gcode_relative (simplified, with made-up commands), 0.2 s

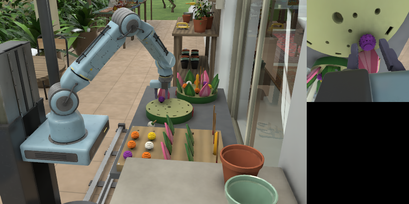R 452 352 46, 0 2 -100, -100 -1 0, 41. Base. Camera 576 -1049 629, -12 91 -40, 99 13 -1

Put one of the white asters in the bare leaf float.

G91 G1 X-6.1 Y-17.7 Z13.6 A-3.0 B-0.2 C6.2 S41.0
